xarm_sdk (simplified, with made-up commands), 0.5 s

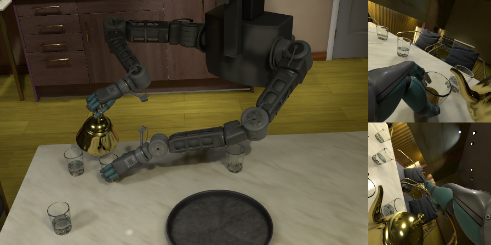R 564 -336 224, 27 -57 -78, 91 -11 40, 0, tips 63 97 79, 23 58 82, 5 56 81, -12 47 78. L 636 -215 56, -5 -78 -63, -100 8 -1, 58, tips 15 -11 124, 21 -84 126, 4 -83 125, -12 -78 122. Camera 1611 869 1122, -68 -51 -52, -58 82 -4
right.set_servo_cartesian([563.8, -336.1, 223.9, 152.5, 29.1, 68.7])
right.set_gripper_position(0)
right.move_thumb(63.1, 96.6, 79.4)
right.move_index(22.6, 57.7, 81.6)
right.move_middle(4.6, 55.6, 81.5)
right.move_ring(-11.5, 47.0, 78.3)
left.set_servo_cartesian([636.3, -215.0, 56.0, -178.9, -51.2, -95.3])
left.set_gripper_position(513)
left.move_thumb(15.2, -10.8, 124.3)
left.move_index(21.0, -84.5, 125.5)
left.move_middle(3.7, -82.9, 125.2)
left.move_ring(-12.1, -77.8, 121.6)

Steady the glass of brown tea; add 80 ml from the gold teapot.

right.set_servo_cartesian([564.6, -336.0, 227.6, 152.6, 29.5, 68.7])
right.move_thumb(64.4, 95.5, 80.0)
right.move_index(22.6, 58.2, 81.8)
right.move_middle(4.7, 56.0, 81.5)
right.move_ring(-11.7, 48.8, 76.6)
left.set_servo_cartesian([637.5, -215.5, 56.9, -178.9, -51.3, -95.3])
left.set_gripper_position(378)
left.move_thumb(16.2, -36.0, 120.3)
left.move_index(20.3, -69.5, 124.4)
left.move_middle(4.4, -73.1, 123.4)
left.move_ring(-12.6, -76.6, 121.2)
